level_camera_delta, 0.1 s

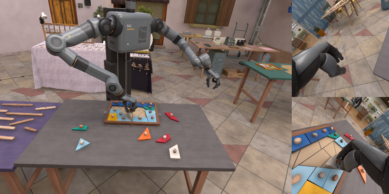R -69 604 892, -1 100 0, 97 1 26, 8, tips 16 33 124, 24 57 125, 6 58 124, -13 42 57. L 548 522 1156, 1 100 -1, -85 1 53, 27, tips 17 -25 123, 25 -68 125, 6 -69 125, -13 -40 67. Base. Camera 674, 3 49 87, 100 -6 0

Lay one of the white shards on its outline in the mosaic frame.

R499510502501499500492t502518494i500493498m500493496r500499500 L500500500t500500500i500499500m500499500r500500499 B500500500
